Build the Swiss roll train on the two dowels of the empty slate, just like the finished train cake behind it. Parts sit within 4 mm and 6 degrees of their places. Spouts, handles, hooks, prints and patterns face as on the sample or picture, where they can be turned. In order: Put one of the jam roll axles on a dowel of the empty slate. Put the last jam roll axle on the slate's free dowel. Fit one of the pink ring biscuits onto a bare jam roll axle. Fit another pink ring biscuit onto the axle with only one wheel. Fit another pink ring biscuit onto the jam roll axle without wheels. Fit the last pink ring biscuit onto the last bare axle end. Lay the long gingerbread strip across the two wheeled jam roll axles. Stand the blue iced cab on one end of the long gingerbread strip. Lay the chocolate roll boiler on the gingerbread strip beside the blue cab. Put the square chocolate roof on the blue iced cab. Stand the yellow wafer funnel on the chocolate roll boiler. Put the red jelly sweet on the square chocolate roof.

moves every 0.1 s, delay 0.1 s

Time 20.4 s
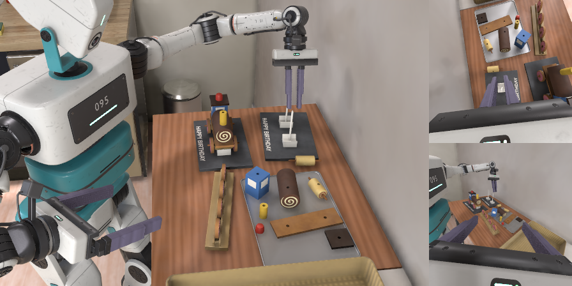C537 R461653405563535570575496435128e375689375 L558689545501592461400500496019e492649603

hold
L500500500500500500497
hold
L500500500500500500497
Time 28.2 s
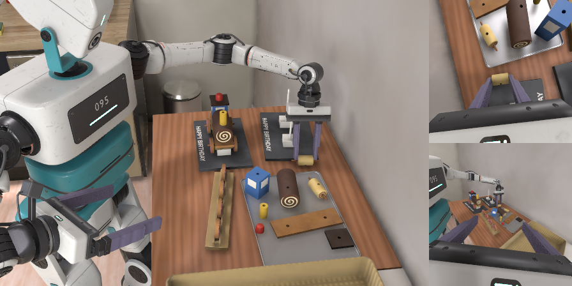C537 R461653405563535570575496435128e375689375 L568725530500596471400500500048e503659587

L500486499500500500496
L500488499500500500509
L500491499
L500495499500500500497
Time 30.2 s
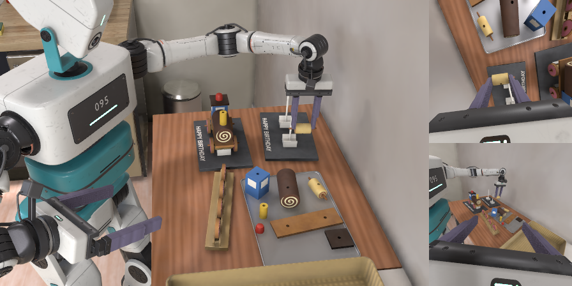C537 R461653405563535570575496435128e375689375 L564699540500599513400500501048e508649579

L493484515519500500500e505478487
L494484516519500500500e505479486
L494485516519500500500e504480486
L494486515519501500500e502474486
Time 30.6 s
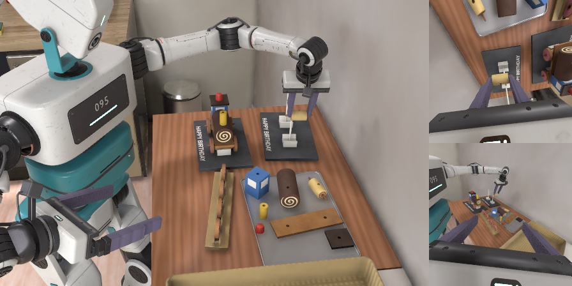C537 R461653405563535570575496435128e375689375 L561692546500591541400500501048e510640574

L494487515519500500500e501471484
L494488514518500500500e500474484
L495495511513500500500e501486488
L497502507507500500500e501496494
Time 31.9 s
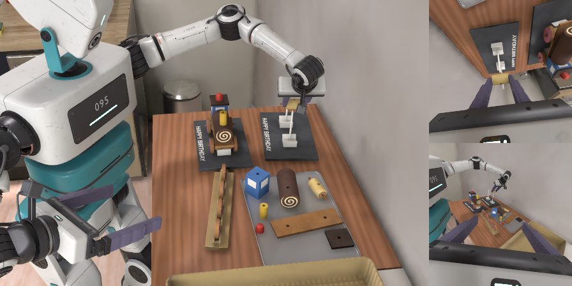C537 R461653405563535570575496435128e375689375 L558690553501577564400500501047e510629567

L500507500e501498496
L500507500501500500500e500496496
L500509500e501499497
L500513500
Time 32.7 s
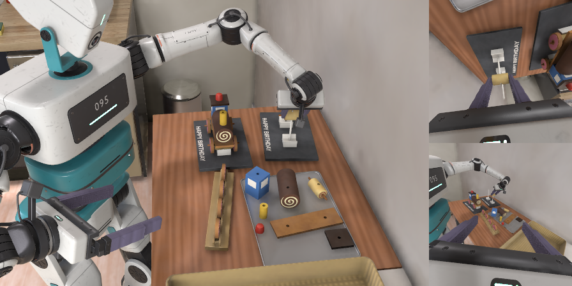C537 R461653405563535570575496435128e375689376 L558703553500576565400500500048e512632565

L500525500
L500525500
L500524500
L500523500
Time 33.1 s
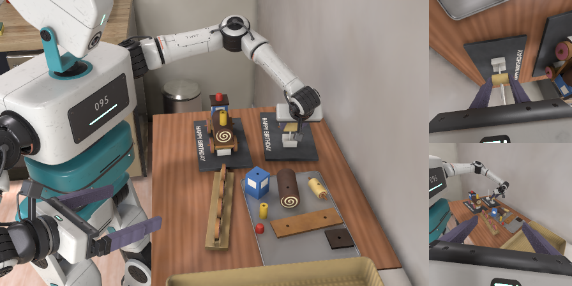C537 R461653405563535570575496435128e375689375 L558713553500576565400500500048e513637564

L500519500
L500513500
L500508500
L500505500500500500521
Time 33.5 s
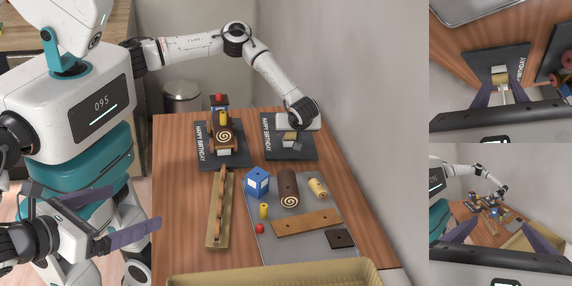C537 R461653405563535570575496435128e375688375 L558720553500576565400500500048e513640563

L500503500
hold
hold
hold
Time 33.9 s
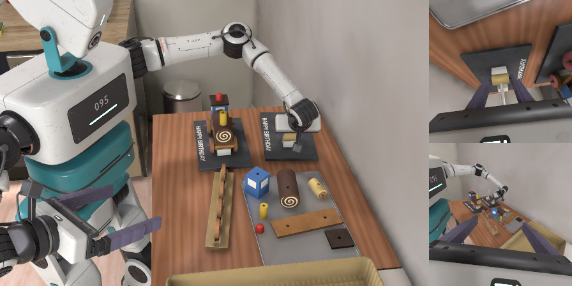C537 R461653405563535570575496435128e375688375 L558720553500576565400500500068e514640562

hold
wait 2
L500495500
L501489498499499500500
L503487488494497500500
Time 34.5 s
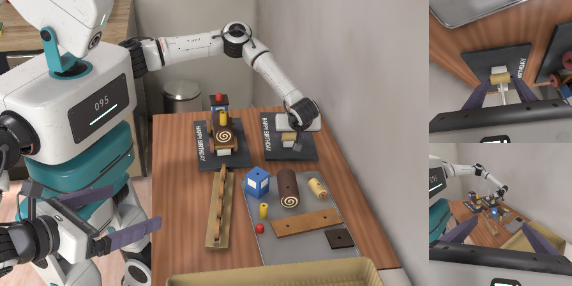C537 R461653405563535570575496435128e375688375 L558718553500577564400500500069e513639563

L505487478490496500500
L506491470486494500500
L507496465484493500500
L508499464483492500500
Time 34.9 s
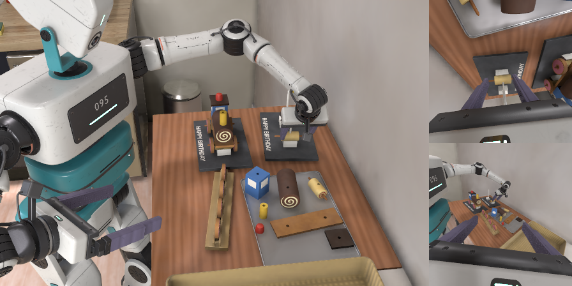C537 R461653405563535570575496435128e375688375 L561714540495588548400499491069e514638561

L509500463483492500475
L509500463483492500500
L509501463483492500500
L508502463483493500500
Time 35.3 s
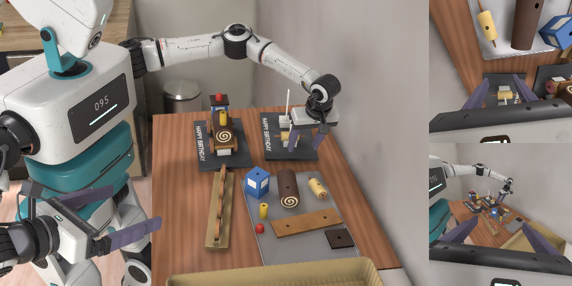C537 R461653405563535570575496435128e375688375 L565714524490597524402495479048e514640557

L509501463483493499500
L509501463483492499500
L509502463483492500500
L510503463483493500500
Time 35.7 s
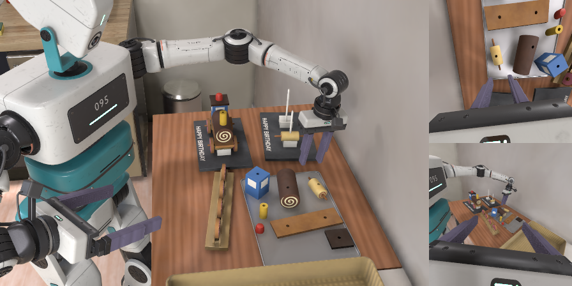C537 R461653405563535570575496435128e375688375 L569715508489599497405489470044e515643554

L509504466484493500500
L507504475488494499500
L504505485493497499500
L502504493497499500500
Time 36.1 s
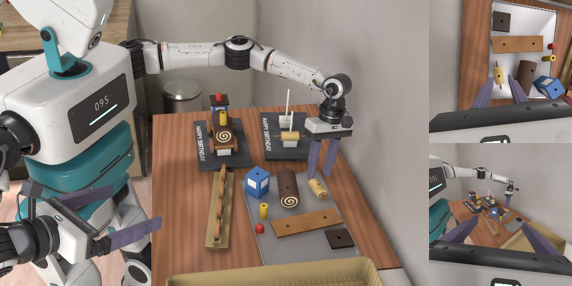C537 R461653405563535570575496435128e375688375 L572717497491597479408484465044e515646552

hold
hold
hold
L500505501501500497500
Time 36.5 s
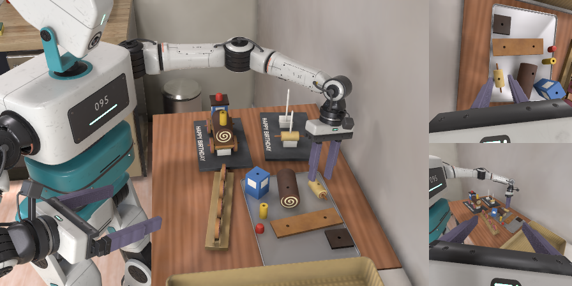C537 R461653405563535570575496435128e375688375 L572717496491597478408483465044e515647552

L499512501501500496500
L499518501501500497500
L500520501500500499497
L500518500500500500496
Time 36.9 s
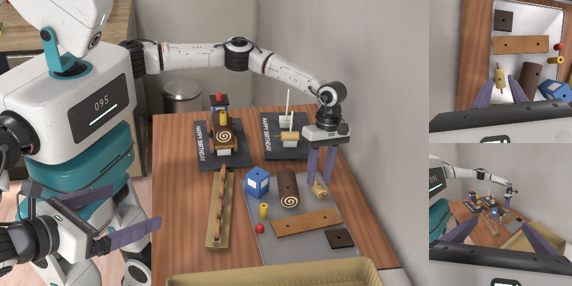C537 R461653405563535570575496435128e375688375 L572724497495598479407487465044e515649555

L500512500
L499506500
hold
L500500500500500500497
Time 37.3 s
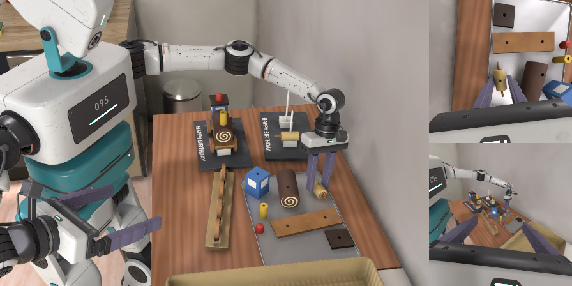C537 R461653405563535570575496435128e375688375 L571727497495598479407487465040e515650554

hold
L500499499500500500497
hold
L500500500500500500497
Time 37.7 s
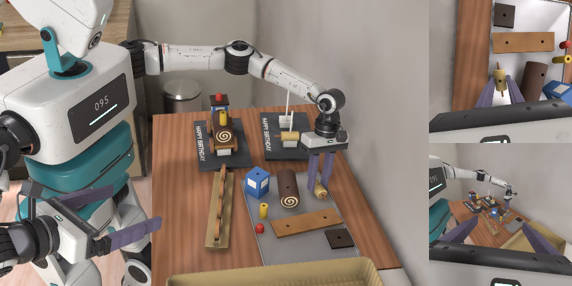C537 R461653405563535570575496435128e375688375 L571727497495598479407487465034e515650554

hold
hold
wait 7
L500494500
L500487501500501500500
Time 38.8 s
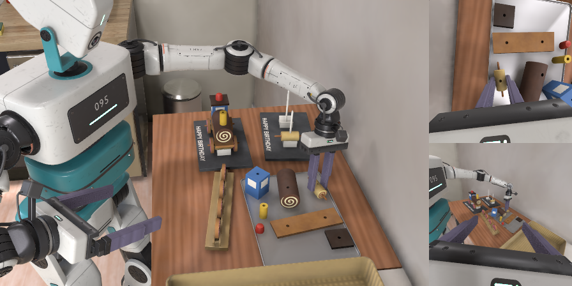C537 R461653405563535570575496435128e375689375 L571727497494598480407487465031e515650554

L500476505500504499500
L498469510500507499500
L497467517499511499500
L496470523499515500500
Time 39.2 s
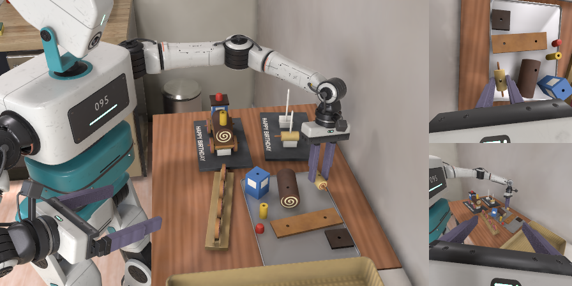C537 R461653405563535570576496435128e375688375 L571716500494598480405489472031e514645559

L495474527499518500500
L495478528499519499500
L495482528500519499500
L495485528500519499500
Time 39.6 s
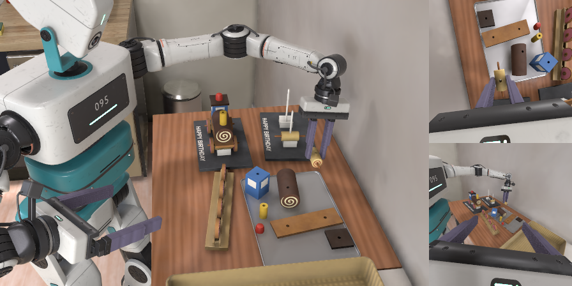C537 R461653405563535570576496435128e375689375 L569705511490598480401490498031e513641567

L496486528499519499500
L496487529499519499500
L495488529500519500500
L495488529500519499500
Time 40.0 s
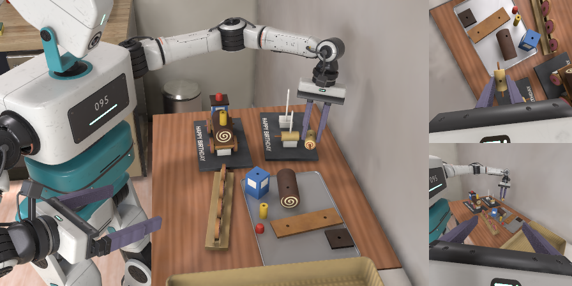C537 R461653406563535570576496435128e375689376 L567699524487598483404492527031e510640573

L495489529499519499500
L495490529499519499500
L496490529500519499500
L496490529500519499500
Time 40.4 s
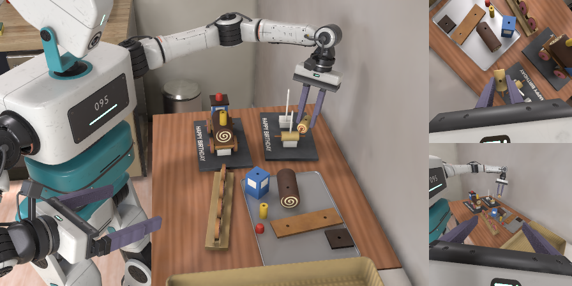C537 R461653406563535570576496435128e375689376 L565695537484598486416494553031e508639579

L495490529500519499500
L495490529499519499500
L496490529499519499500
L496490529500519499500
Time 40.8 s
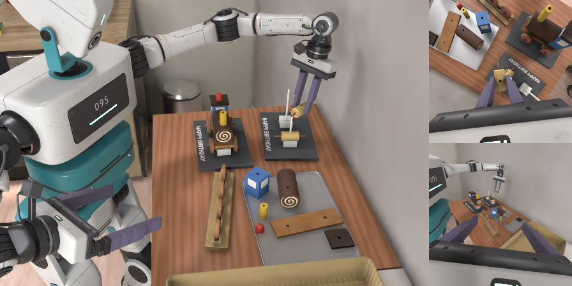C537 R461653405563535570576496435128e375689375 L563690549482598489434496575031e505638584

L496491529500519499500e494495509
L496491529500519499500e495494508
L496491529499519499500
L496492529499519499500
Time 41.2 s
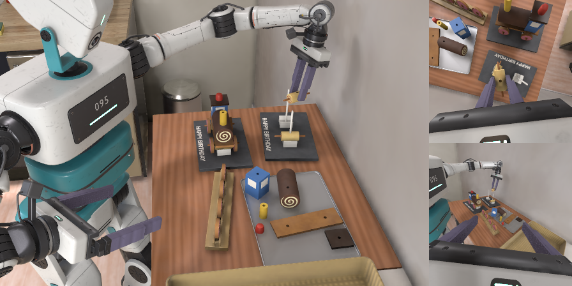C537 R461653405563535570575496435128e375689375 L561686562481598494458498591031e503636588

L496494529500519499500
L496496529500519499500
L496499529500519499500
L496503527500517499500
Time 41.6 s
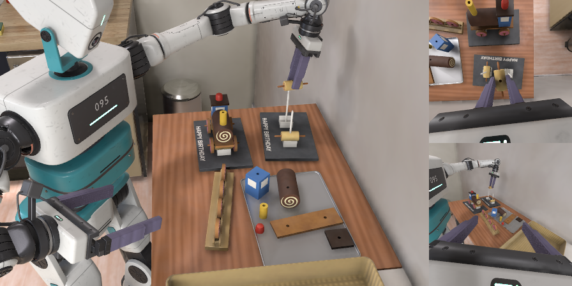C537 R461653405563535570575496435128e375689375 L559684575482598498486500599031e500636592

L498507518500512499500
L499510508500506500500
L500508502
L500504500
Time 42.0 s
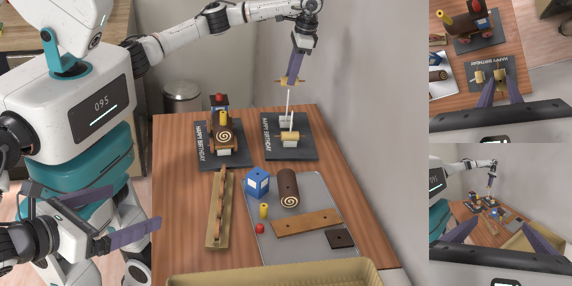C537 R461653405563535570575496435128e375689375 L558687581482598500501500600031e498638595

hold
hold
L500500500
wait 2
L501503499499500500500
L502506499
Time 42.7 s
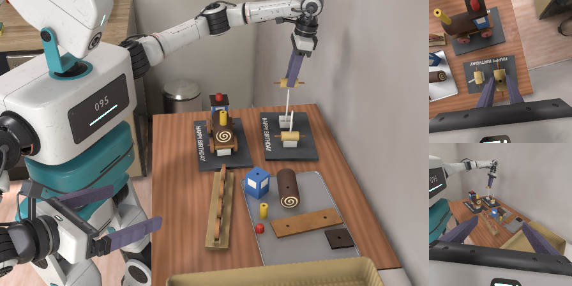C537 R461653405563535570575496435128e375689375 L558688581482598500501500600031e498638595

L501507499
L500508500
L500512500
L500517500
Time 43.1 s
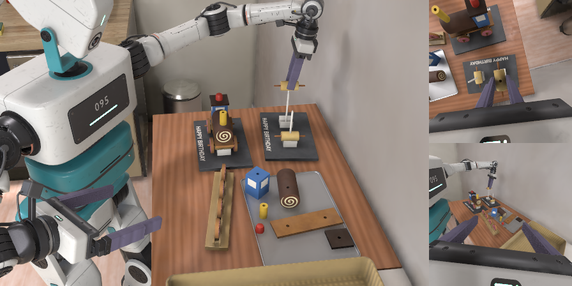C537 R461653405563535570575496435128e375689375 L559691581482598499501501600031e498639595

L500521500
L500524500
L500526500499500499500
L500527500
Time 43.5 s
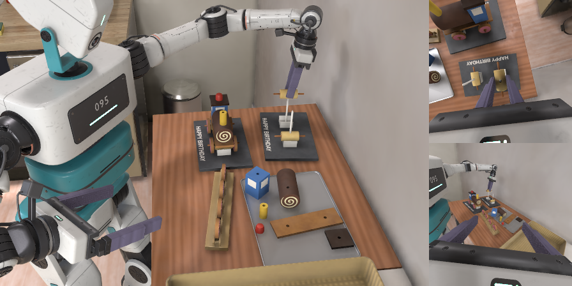C537 R461653405563535570575496435128e375689375 L559701581482598500501501600031e497642597

L500527500
L500526500
L500526500
L500525500
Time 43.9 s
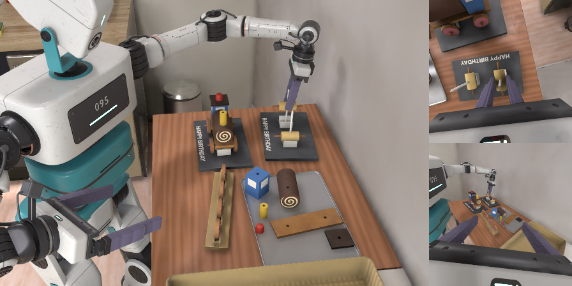C537 R461653405563535570575496435128e375689375 L559712581483599499501501600031e497646598

L500520500
L500514500
L500510500
L501506500500500500511
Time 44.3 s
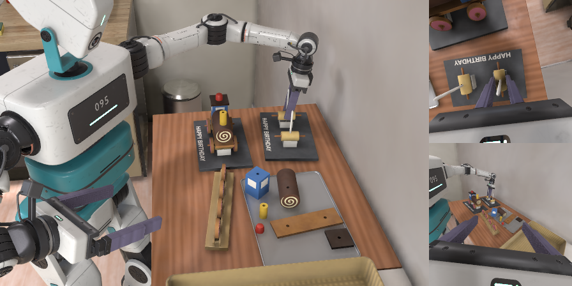C537 R461653405563535570575496435128e375689375 L558721581483599499501501600031e497647597

L500503500
hold
hold
hold
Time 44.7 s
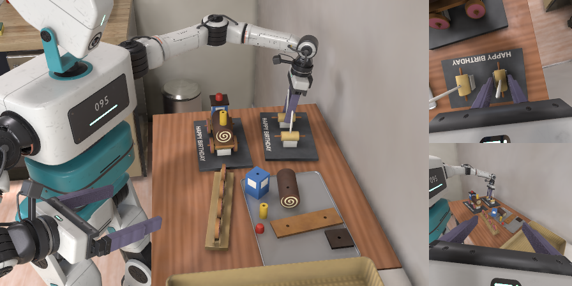C537 R461653405563535570575496435128e375689375 L559722581483599499501501600042e497648597

hold
L500494500
L500486500e499493500
L500476500
L500467499
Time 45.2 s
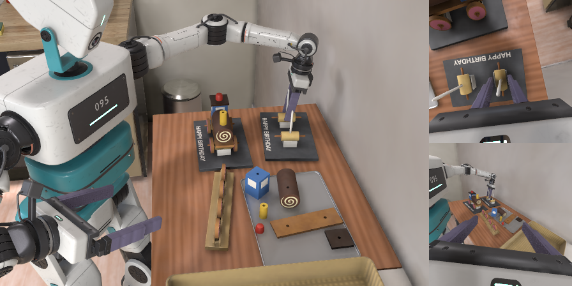C537 R461653405563535570575496435128e375688376 L559718581483599499501501600042e497645598

L498458497
L497451495
L494448491500500499500
L490452484500500498500
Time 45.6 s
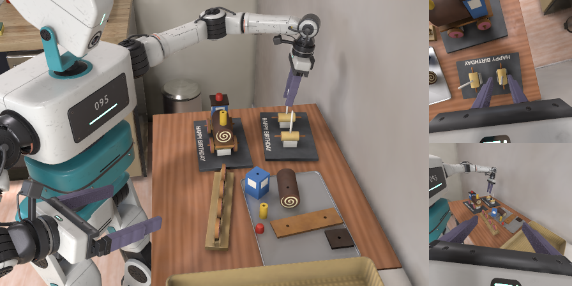C537 R461653406563535570575496435128e375688376 L558699579484599499501501600042e496641598

L483466474500501497500
L477482464500501497523
L473498458500501496500
L472509455500501496500
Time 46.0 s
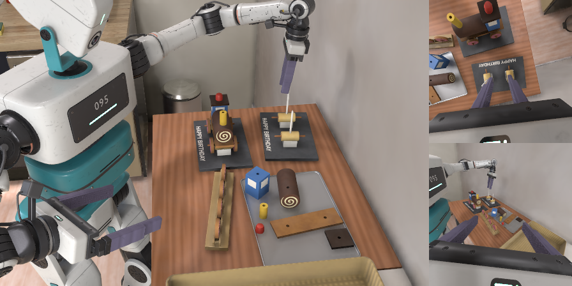C537 R461653405562535570576496435128e375688376 L550686567489599499502501600045e493640601

L471513454499501496500
L471514454499501496500e498499501
L471514454499501496500
L471513454499501496500
